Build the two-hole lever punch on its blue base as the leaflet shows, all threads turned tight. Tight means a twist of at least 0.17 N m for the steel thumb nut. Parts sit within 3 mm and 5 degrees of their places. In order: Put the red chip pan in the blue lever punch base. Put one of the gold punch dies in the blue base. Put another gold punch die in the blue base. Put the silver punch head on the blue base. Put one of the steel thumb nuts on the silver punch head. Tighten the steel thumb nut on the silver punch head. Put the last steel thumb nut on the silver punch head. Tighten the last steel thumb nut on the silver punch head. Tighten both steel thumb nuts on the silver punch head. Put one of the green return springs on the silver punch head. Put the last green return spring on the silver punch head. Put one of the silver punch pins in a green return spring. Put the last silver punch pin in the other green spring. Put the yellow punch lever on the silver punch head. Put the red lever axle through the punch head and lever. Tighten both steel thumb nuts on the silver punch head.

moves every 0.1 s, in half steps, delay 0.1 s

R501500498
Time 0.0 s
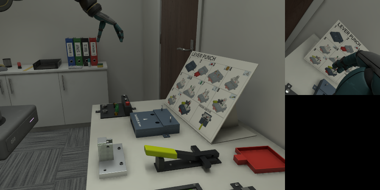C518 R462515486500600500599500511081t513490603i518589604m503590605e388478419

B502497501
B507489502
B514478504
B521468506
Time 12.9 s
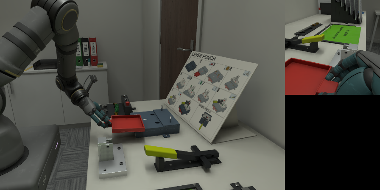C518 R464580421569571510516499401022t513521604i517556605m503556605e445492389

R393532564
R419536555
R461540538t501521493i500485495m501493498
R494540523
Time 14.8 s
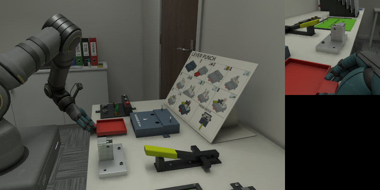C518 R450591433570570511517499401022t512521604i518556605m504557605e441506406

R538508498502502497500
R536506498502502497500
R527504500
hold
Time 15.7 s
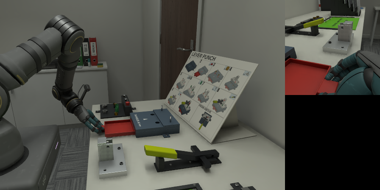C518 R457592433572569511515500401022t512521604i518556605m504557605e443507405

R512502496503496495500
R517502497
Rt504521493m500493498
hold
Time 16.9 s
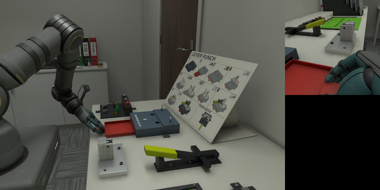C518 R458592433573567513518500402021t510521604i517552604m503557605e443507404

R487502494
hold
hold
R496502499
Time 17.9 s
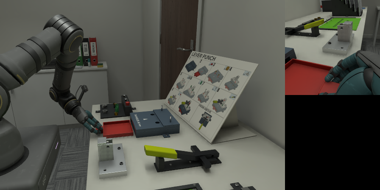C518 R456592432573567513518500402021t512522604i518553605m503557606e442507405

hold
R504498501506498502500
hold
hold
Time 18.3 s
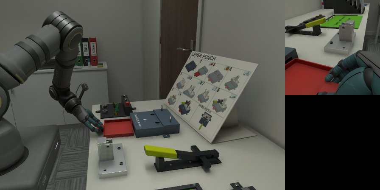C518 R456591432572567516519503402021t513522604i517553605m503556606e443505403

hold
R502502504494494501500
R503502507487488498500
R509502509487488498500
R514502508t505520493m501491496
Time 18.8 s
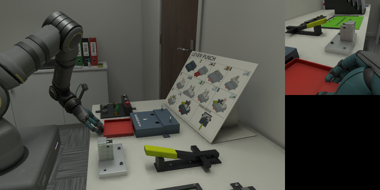C518 R456591433572567516520502402021t514522604i517554605m503557606e442505404

R517502507
hold
hold
Rt504518494i500487495
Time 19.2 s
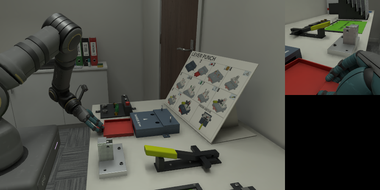C518 R457591433572568515524497403020t514523604i517555605m503557605e442506405

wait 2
R505502503
R499502502
R493502503t503518494i500487496m501490496
R488500499
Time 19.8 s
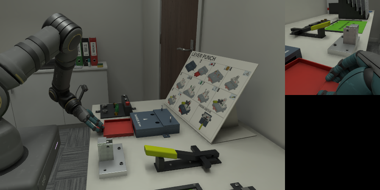C518 R457591433572568516524497403020t515524604i517555605m503557605e442506405

hold
R492500497t501518494
hold
hold
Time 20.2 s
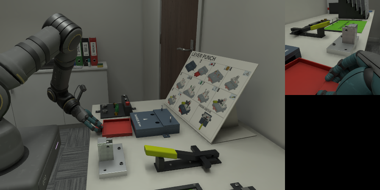C518 R455591433572567516525497403020t515523604i518554605m503557605e441506405

hold
hold
R508498496497494500500e509500494
R513498495494488501500t500518494
hold
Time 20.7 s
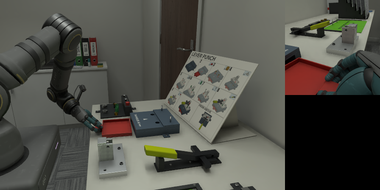C518 R455591433572568516525497403020t515523604i518554605m503557605e441506405

R510498497497492500500
R504498498
hold
hold
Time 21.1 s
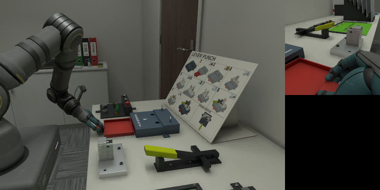C518 R457591433571568519530495405020t515523604i518554605m503557605e442505404

R506500499496500499500t499518494
R510500503491498499500
R515500503
R518500503
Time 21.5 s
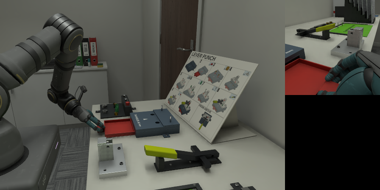C518 R457591433571568517531492405020t515523604i518554605m503557605e442506404

R516500502498500499500
Rt500518494i500493497m501489496
Rt502518494i500499500m501488496
hold
hold
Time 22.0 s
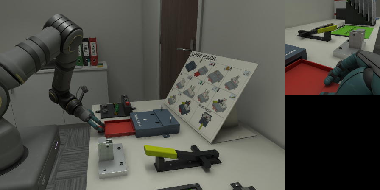C518 R458591434571568516531490405015t512524603i518546603m503558605e442506405

R502502497
R498502496
R492502494
R486500495
Rm501486495
hold
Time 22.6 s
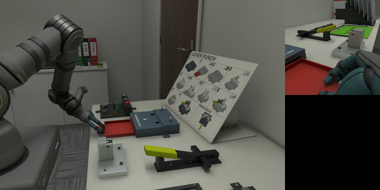C518 R458591433571568516531490405015t512525603i518547603m503559606e442507405

hold
Rt502513496i499501500
Rt502510498i500503501m501487495
hold
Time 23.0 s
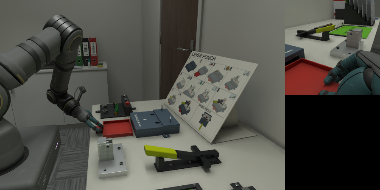C518 R456591433571568516531490405016t512525603i518547603m503559606e442507405

R499496504496500502500t501511497i500501500
R498490516489498505500t500511497m500488496
R496488519487498505500m500489496
hold
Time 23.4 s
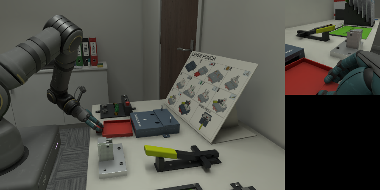C518 R456591434571569515531489406017t514524604i518550604m504558605e441507406

R500494507494500501500
R502498501
Rt499513496i499498500m501487495
hold
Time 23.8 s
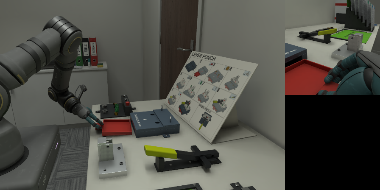C518 R456590436570571512532485406017t514524604i518550604m503558605e441508407

R501500498501498498500t499514496i500497500
R503504492502492494500
R509508487502486487500t499513497i500499500
R515508489501486488500
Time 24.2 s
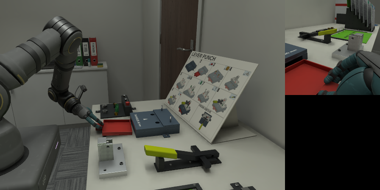C518 R456590436570570513532484407017t514524604i518549604m503558605e441508407

R520504492501490491500
hold
Rt498511496i500496498m500489496
Rt500514495i500493497m500492499
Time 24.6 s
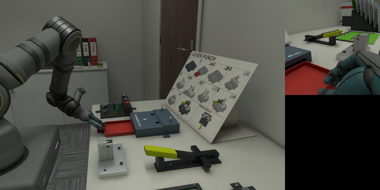C518 R458591435573566518537483409013t515526604i517549604m504555604e440507407

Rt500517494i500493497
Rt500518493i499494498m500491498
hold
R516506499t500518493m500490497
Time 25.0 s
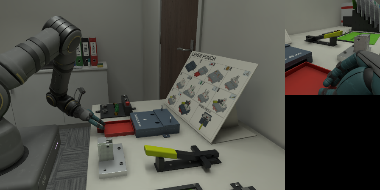C518 R458591435574565518537483409008t515528604i517541601m504555605e440507407

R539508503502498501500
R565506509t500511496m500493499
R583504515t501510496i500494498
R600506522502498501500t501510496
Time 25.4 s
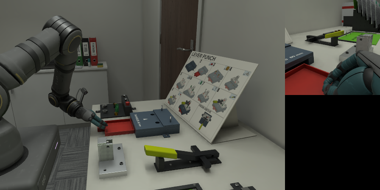C518 R461591435573566518538483409000t514536601i517544603m504545600e441507406

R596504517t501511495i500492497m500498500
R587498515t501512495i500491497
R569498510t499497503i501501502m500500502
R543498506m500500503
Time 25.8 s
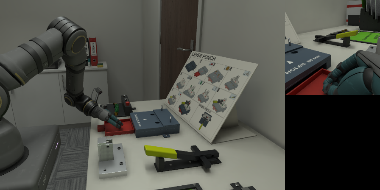C518 R477592438573566519538484409000t513537601i517544603m504543602e445508404

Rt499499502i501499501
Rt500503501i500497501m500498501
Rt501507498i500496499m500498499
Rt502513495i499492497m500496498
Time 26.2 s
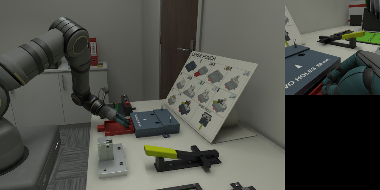C518 R482592439573566519538484409000t513534604i518544605m504543605e446508403

R492480497t501507497i499497498m500501499
R482452494502502501500t500491500i500510501m499512501
R451440492504508505500t500477501i501520500m500524502
R419446489506514512500t500475501i500518500m500519500
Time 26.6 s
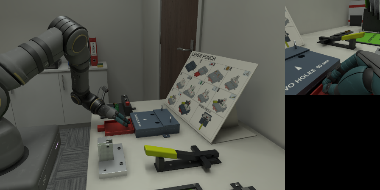C518 R481590439573566519539484409000t512536603i517545605m504545605e446506402

R389462487510520517500i500517499m500514499
R373474486513524519500m500507499
R371482484513524519500i500505500
R377486484511524520500
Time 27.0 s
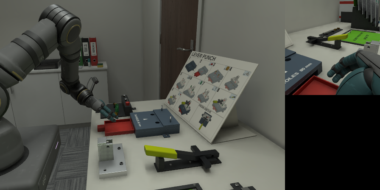C518 R469583437570569517533490406038t512514605i518564605m504564605e442500400

R403496488508520516500
R434506492506516512500
R465510494504510508500
R485508497
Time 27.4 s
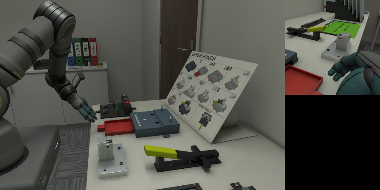C518 R449581435565575513521499402043t512511604i518567605m503567605e439498401

hold
hold
hold
R514516500
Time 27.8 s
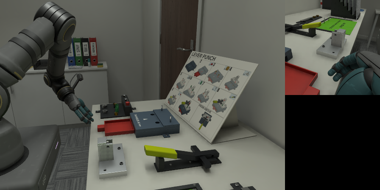C518 R447583435563576512519500402043t512511604i518567605m503567605e439499402

R528532502502502501500
R538544505
R541546505
R538544502
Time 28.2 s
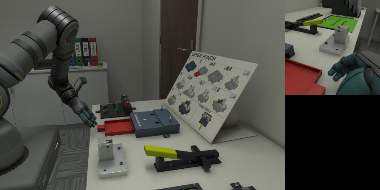C518 R451587436563577512518500402043t512511604i518567605m503567605e440501403

R532536503
R522526501
hold
R506504499
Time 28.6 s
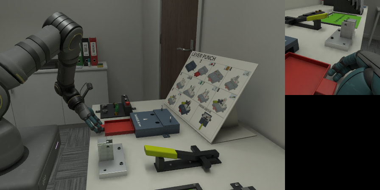C518 R456593436563577512518500402043t512511604i518567605m503567605e442505404

hold
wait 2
Rt500506500i500495500m500495500
hold
Rt500506500i500495500
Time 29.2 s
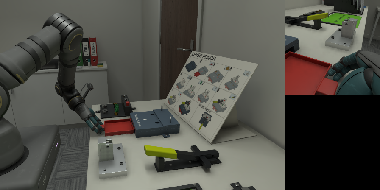C518 R456593436563577512518500402042t512512604i518567605m504567605e442506404

Rt500505500i500495500m500495500
Rt500504500i500495500m500495500
Rt500504500i500495500
Rt500504500i500495500m500495500
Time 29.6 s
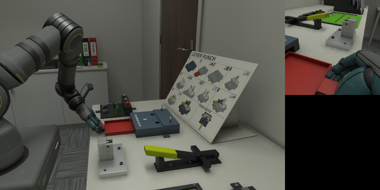C518 R456593436563577512518500402030t512518605i518561605m504561605e442506404

Rt500499500i500495500m500495500
Rt500501500i500499500m499500500
Rt501509498i500495498m500499499
Rt502519495i500491497m500497499
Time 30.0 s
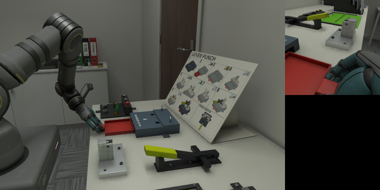C518 R456593436563577512518500402026t512518605i518556606m504557605e442505404

Rt502524492i499487496m500494498
R498496496t502522493
R493488493t502518495
R489486487500500497500t502514496i500489497m500495498e502492494
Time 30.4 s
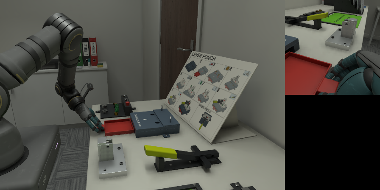C518 R456593436563577512518501402023t512522604i517557605m503558605e442505404

R489490480501502491500t502515496
R492496480503502490500
hold
hold
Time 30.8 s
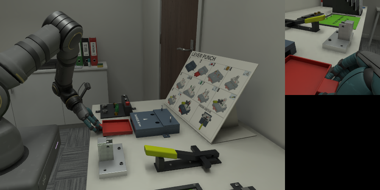C518 R454592434566575512518500402023t512521604i518557605m503557605e442504404

hold
hold
R506502499501500496500
R510504500500500490500
R510504500
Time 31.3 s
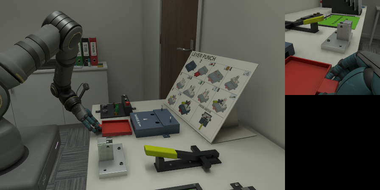C518 R454592433567573512518501402023t512521604i518557605m503557605e442504404

R507502497500500493500
hold
hold
hold
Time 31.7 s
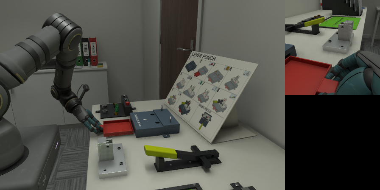C518 R455592433570570512518500402023t512521604i518557605m503557605e441506405

R504498501
R509498501
R513498502
R514500500
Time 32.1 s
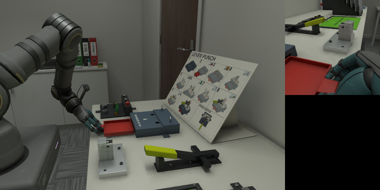C518 R456592434570570513518500402023t512521604i518557605m503557605e442506405

R512498501
hold
hold
hold
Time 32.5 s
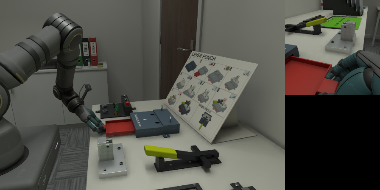C518 R458592434570570512518500402023t512521604i518557605m503557605e442506405

hold
R525500503
R549500508
R572500512
R584500513t501517495m501495499
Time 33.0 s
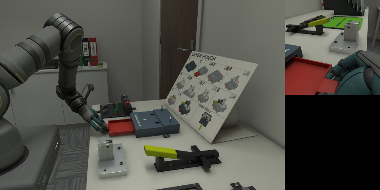C518 R460592435570570512517500402023t512521604i518557605m503557605e443506404

R590500515t501519495i499487497
R590500515t501521494i499486496m501494499
R583500515t502521493i499485495m500493498
R570498513
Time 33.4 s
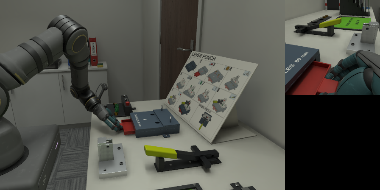C518 R475593437570570512517500401023t512522604i517557606m504558605e446507402

R553498508
R537498504t502518494i500488496m500494498
R520498502t502515496i500490497m500495499
R510498500501498498500
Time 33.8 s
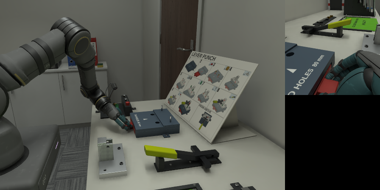C518 R484593439570570512517500402023t512521604i517556605m504557605e448508402

R506498499t502518495i500489497
Rt503520494i500487496m500494498
Rt503522493i500486496
hold
Rt501511497i500493498m500497499
Rt500499500i500501500m500500501
Rm500501500
Rt500499500i500502500m500502500
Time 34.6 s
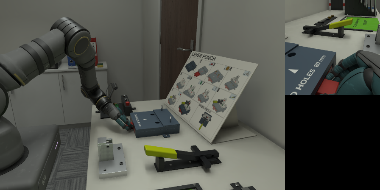C518 R484592439571570513518500402025t511520604i517557605m503558605e448508401

Rt500499500i500503500m500503500
Rt500498500i501504500m500503500
Rt501493500i501510500m500507500
Rt501494500i502511500
Ri502511501
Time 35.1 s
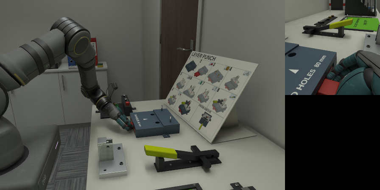C518 R484592439571570513518500402034t512515604i516561605m503563605e448508401

Rt501499500i502509501
Ri503507501
hold
R498486496i503504500
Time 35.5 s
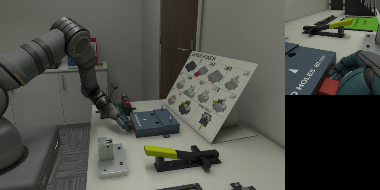C518 R484592439571570513518500402041t512513604i517567605m503566605e448508401

R483458496i501500500
R473436493
R469428492500500500500i501498500
R473444493i499497500
